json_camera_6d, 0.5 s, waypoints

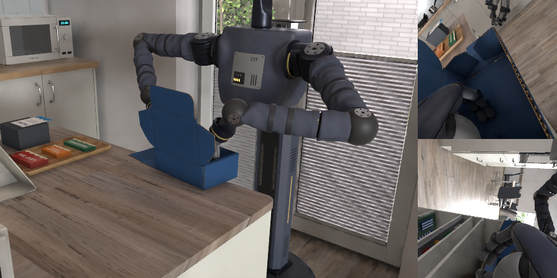R -160 15 1508, -23 82 -52, 96 9 -27, 11, tips 15 34 124, 23 60 125, 7 61 126, -10 40 66, -22 39 59. L -16 98 1249, -4 96 26, 82 18 -54, 29, tips 14 -24 123, 23 -67 123, 6 -69 124, -10 -42 60, -22 -40 55. Base. Camera 1379, 2 -95 -32
{"right": {"position": [-0.160, 0.015, 1.508], "rotation": [0.170, 0.564, 0.808, 0.959, 0.095, -0.269], "gripper": 0.011, "thumb": [0.015, 0.034, 0.124], "index": [0.023, 0.060, 0.125], "middle": [0.007, 0.061, 0.126], "ring": [-0.010, 0.040, 0.066], "little": [-0.022, 0.039, 0.059]}, "left": {"position": [-0.016, 0.098, 1.249], "rotation": [0.564, -0.192, 0.803, 0.825, 0.181, -0.536], "gripper": 0.029, "thumb": [0.014, -0.024, 0.123], "index": [0.023, -0.067, 0.123], "middle": [0.006, -0.069, 0.124], "ring": [-0.010, -0.042, 0.060], "little": [-0.022, -0.040, 0.055]}, "base": [0.000, 0.000, 0.000]}

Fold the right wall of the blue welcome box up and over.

{"right": {"position": [-0.167, 0.039, 1.507], "rotation": [0.172, 0.559, 0.811, 0.959, 0.093, -0.267], "gripper": 0.011, "thumb": [0.015, 0.034, 0.124], "index": [0.023, 0.060, 0.125], "middle": [0.006, 0.060, 0.125], "ring": [-0.010, 0.040, 0.066], "little": [-0.022, 0.040, 0.059]}, "left": {"position": [-0.013, 0.120, 1.252], "rotation": [0.566, -0.203, 0.799, 0.824, 0.169, -0.540], "gripper": 0.030, "thumb": [0.015, -0.025, 0.124], "index": [0.023, -0.070, 0.125], "middle": [0.006, -0.070, 0.125], "ring": [-0.010, -0.041, 0.062], "little": [-0.021, -0.040, 0.055]}, "base": [0.000, 0.000, -0.001]}
